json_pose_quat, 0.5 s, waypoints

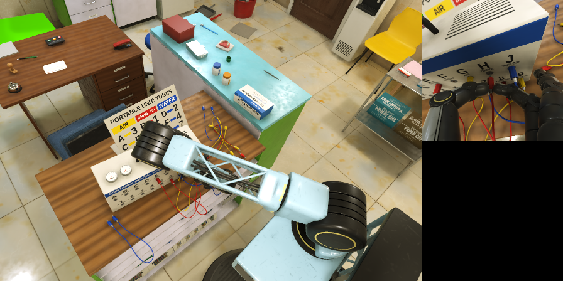R 627 -40 120, 79 -1 -62, -28 -89 -35, 6, tips 0 -19 160, 30 94 177, 0 10 161, -30 94 176. Base. Camera 147 449 1303, 36 -47 -80, -70 -71 9
{"arm": {"position": [0.627, -0.040, 0.120], "rotation": [0.098, -0.874, 0.210, -0.426], "gripper": 0.006, "thumb": [0.000, -0.019, 0.160], "index": [0.030, 0.094, 0.177], "middle": [0.000, 0.010, 0.161], "ring": [-0.030, 0.094, 0.176]}, "base": [0.000, 0.000, 0.000]}

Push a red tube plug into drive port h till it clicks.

{"arm": {"position": [0.631, -0.040, 0.121], "rotation": [0.102, -0.876, 0.203, -0.425], "gripper": 0.000, "thumb": [0.000, -0.001, 0.148], "middle": [0.000, -0.015, 0.144]}}
